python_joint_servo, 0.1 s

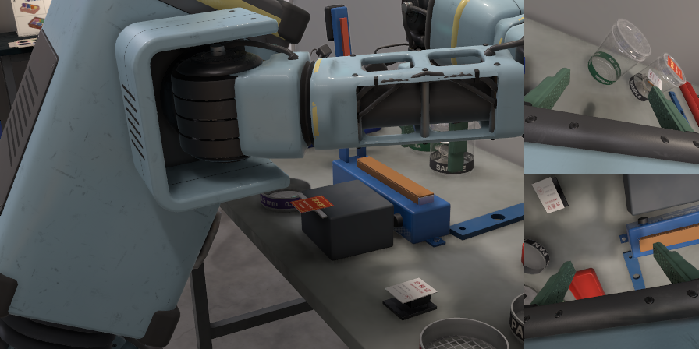R joints 120 34 -83 118 -85 97 -95, 418 -110 173, 0 0 -100, 0 100 0, 110. L joints 60 76 -51 111 40 -10 -121, 578 351 101, 83 -41 -37, -26 -88 40, 110. Torso joints 381. Base. Camera -130 -913 527, 31 88 -37, 93 -36 -6
right.servo_j([2.103, 0.588, -1.443, 2.067, -1.483, 1.685, -1.655])
right.gripper.move(0.110)
left.servo_j([1.054, 1.334, -0.890, 1.937, 0.699, -0.183, -2.113])
left.gripper.move(0.110)
torso.move(0.381)
base.move(0.000, 0.000, 0.000)

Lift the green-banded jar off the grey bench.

left.servo_j([0.929, 1.187, -0.765, 1.844, 0.366, -0.112, -2.195])
